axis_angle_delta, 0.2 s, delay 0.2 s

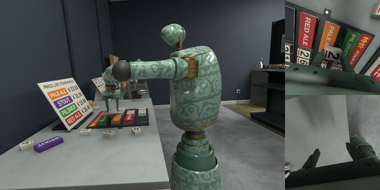R 397 -389 999, 0 0 -100, -99 -11 0, 85. L 518 99 932, 0 0 -100, 98 19 0, 49. Base. Camera 206 1041 1188, 12 -98 -18, -99 -11 -7

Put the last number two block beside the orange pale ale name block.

right position: 0.0 0.0 0.0
left position: -1.8 -5.9 -1.5; rotation: -0.10 0.06 -0.99 5.1; gripper: 3.5
base: 0.0 0.0 0.0
